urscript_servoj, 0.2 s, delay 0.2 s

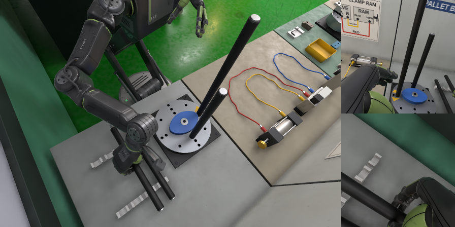R joints 64 63 -51 80 -132 107 -72, 496 -529 76, 13 17 -98, -19 -96 -20, 19, tips 15 29 124, 23 63 125, 6 63 126, -10 41 57, -22 41 52. L joints 110 12 -70 137 58 -96 149, 307 -106 315, 21 -73 -65, -98 -17 -12, 96, tips 15 12 123, 21 -106 124, 4 -106 125, -13 -107 122, -28 -104 102. Torso joints 380. Base. Camera 609 -559 721, -23 38 -90, 73 68 10
servoj([1.1086, 1.0923, -0.8837, 1.3922, -2.2973, 1.8670, -1.2641]) # right
rq_move(205) # right
set_thumb([0.015, 0.029, 0.124]) # right
set_index([0.023, 0.063, 0.125]) # right
set_middle([0.006, 0.063, 0.126]) # right
set_ring([-0.010, 0.041, 0.057]) # right
set_little([-0.022, 0.041, 0.052]) # right
servoj([1.9274, 0.2158, -1.2163, 2.3973, 1.0140, -1.6815, 2.5991]) # left
rq_move(0) # left
set_thumb([0.015, 0.012, 0.123]) # left
set_index([0.021, -0.106, 0.124]) # left
set_middle([0.004, -0.106, 0.125]) # left
set_ring([-0.013, -0.107, 0.122]) # left
set_little([-0.028, -0.104, 0.102]) # left
set_torso([0.380])
set_base([0.000, 0.000, 0.0000])

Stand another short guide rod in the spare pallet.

servoj([1.0733, 1.1928, -0.8138, 1.5437, -2.2026, 1.7948, -1.2458]) # right
rq_move(245) # right
set_thumb([0.017, 0.052, 0.116]) # right
set_index([0.022, 0.050, 0.121]) # right
set_middle([0.006, 0.050, 0.120]) # right
set_ring([-0.011, 0.042, 0.057]) # right
set_little([-0.021, 0.042, 0.051]) # right
servoj([1.9282, 0.2156, -1.2153, 2.3996, 1.0149, -1.6832, 2.6011]) # left
set_base([0.000, 0.000, 0.0003])
